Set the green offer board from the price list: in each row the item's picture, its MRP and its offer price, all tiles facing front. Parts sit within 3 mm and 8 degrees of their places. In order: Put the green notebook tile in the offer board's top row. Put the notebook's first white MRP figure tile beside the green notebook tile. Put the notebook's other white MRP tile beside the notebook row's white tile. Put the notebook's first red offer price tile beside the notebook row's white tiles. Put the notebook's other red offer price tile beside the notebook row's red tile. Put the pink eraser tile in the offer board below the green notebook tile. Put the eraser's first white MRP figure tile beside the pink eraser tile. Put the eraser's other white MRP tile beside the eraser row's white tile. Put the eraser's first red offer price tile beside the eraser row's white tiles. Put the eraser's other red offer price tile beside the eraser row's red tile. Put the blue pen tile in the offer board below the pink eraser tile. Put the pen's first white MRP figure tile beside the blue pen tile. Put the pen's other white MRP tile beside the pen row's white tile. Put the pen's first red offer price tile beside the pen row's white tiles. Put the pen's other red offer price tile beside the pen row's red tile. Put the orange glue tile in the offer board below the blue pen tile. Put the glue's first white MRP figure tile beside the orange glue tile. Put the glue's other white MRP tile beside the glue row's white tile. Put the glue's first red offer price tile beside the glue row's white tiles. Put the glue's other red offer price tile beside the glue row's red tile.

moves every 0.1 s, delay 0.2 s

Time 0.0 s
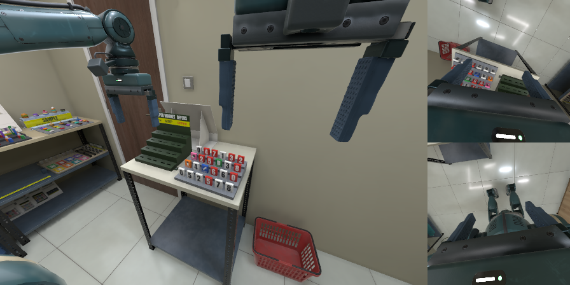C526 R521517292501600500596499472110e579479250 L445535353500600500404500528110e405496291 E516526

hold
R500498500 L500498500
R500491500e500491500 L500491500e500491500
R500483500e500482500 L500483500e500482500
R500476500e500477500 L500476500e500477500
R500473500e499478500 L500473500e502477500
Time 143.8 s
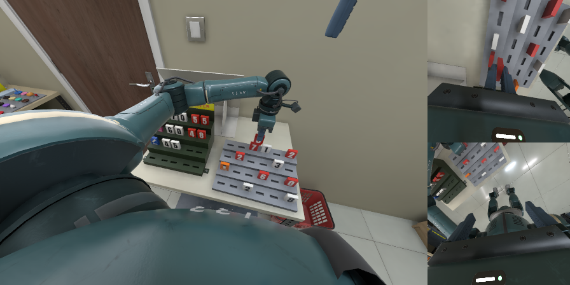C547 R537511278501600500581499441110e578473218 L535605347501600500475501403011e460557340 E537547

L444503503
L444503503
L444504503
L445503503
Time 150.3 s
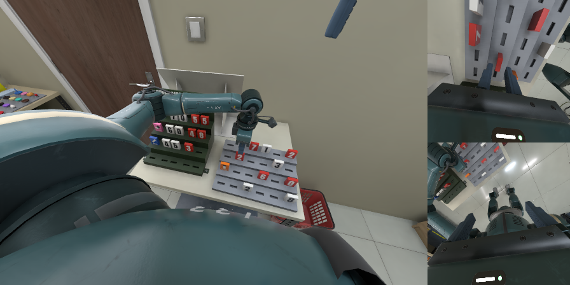C547 R537511278501600500581499441110e578473218 L524617341500600500473500404027e449564339 E537547

L500518500
L500513499
L500508500
hold
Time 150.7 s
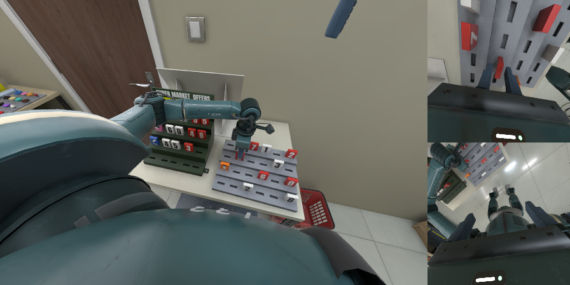C547 R537511278501600500581499441110e578473218 L524625341500600500473500404027e449567338 E537547

L500501500
L500500500499500500473
hold
hold
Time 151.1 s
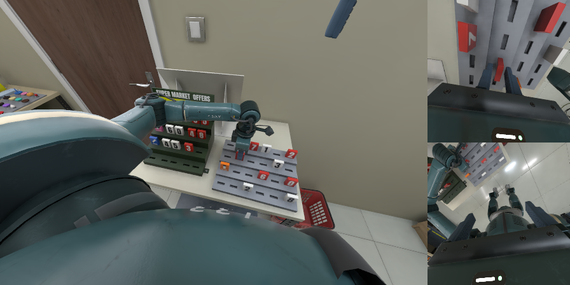C547 R537511278501600500581499441110e578473218 L524626341500600499473499404021e449567338 E537547

hold
hold
hold
L500494500
L498487500
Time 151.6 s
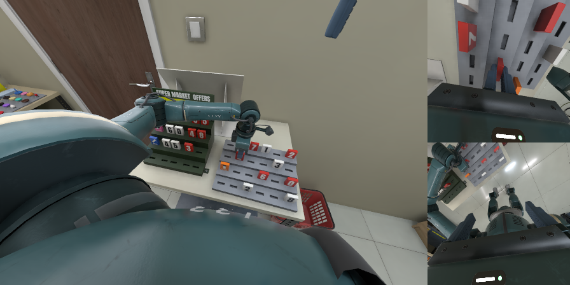C547 R537511278501600500581499441110e578473218 L524626341500600499473499404011e449567338 E537547

L492483501
L482483503500499500500
L467487505
L454491507500499500500
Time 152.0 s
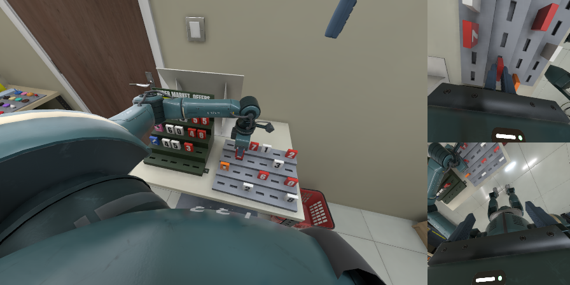C547 R537511278501600500581499441110e578473218 L522620341500600499473499404011e445564338 E537547

L447494508500499500500
L445494508500498500500
L446494508
L449495507500499501500
